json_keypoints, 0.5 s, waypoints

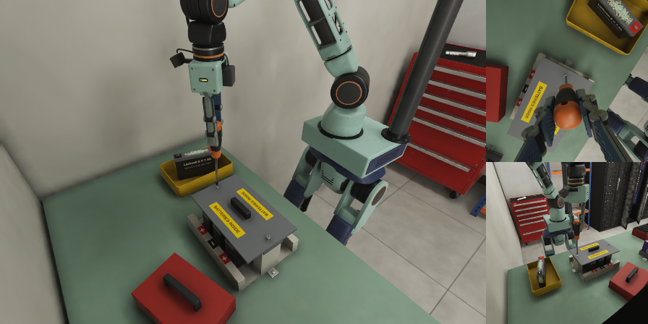R 492 -27 292, -1 -1 -100, -69 -72 1, 31. Base. Camera 747 485 636, -44 -66 -61, -83 55 0
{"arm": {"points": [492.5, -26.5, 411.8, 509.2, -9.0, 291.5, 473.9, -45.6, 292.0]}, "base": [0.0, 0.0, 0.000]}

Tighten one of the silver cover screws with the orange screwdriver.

{"arm": {"points": [493.6, -32.9, 410.1, 489.6, -23.5, 290.1, 495.7, -42.5, 290.1]}, "base": [-0.1, 0.1, 0.000]}
